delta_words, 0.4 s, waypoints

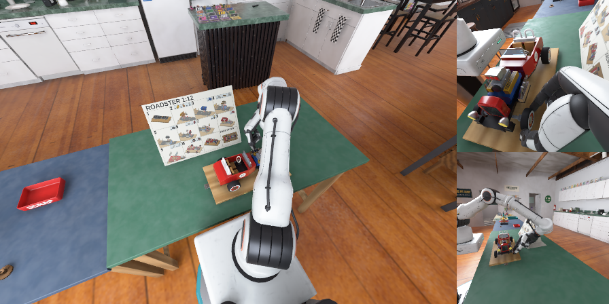R 174 685 557, 37 71 -60, -91 17 -37, 25, tips 20 34 176, 21 98 178, 9 64 89, -14 61 80, -31 59 73. Base. Camera 733, 0 79 61, 100 0 0

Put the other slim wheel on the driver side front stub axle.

R near 1 tipaway 0 open 5t500496500i500504500m500499501r499500500l501500500 B500500500
